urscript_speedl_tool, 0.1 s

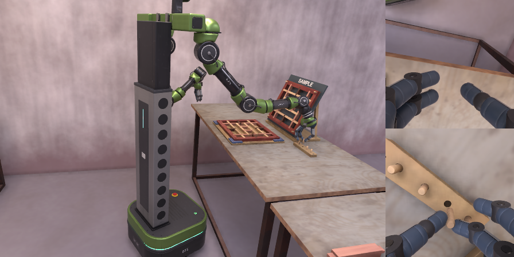R 725 618 1589, -2 100 5, -85 -5 53, 15, tips 0 -11 145, 12 34 147, -12 8 145. L 68 532 2131, 10 99 11, -34 -7 94, 23, tips 0 21 145, 12 -20 147, -12 -19 146. Base. Camera 677, 2 34 94, 100 -5 0

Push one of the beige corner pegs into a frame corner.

speedl(in_tool([-0.005, 0.076, -0.056, -0.01, 0.01, -0.09]), a=5) # right
rq_move(254) # right
set_thumb([0.000, 0.000, 0.000]) # right
set_index([0.000, 0.000, 0.000]) # right
set_middle([0.000, 0.000, 0.000]) # right
speedl(in_tool([0.000, 0.000, 0.000, 0.00, 0.00, 0.00]), a=5) # left
rq_move(208) # left
set_thumb([0.000, 0.000, 0.000]) # left
set_index([0.000, 0.000, 0.000]) # left
set_middle([0.000, 0.000, 0.000]) # left
set_base([0.000, 0.000, 0.00])
